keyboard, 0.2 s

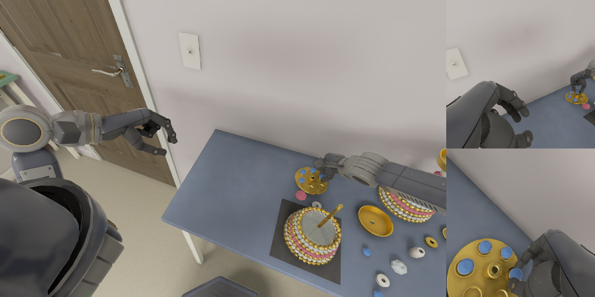R 360 604 384, 0 100 0, 19 0 98, 6, tips 16 32 124, 16 60 125, 7 45 63, -10 43 56, -22 42 51. L -134 346 305, 57 82 -4, -49 30 -82, 19, tips 15 -30 124, 24 -64 125, 6 -64 125, -10 -40 66, -21 -40 59. Base. Camera 629, 0 76 65, 100 0 0

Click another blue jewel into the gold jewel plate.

R> f1 x2 thumb -2 -14 4 index -2 13 4
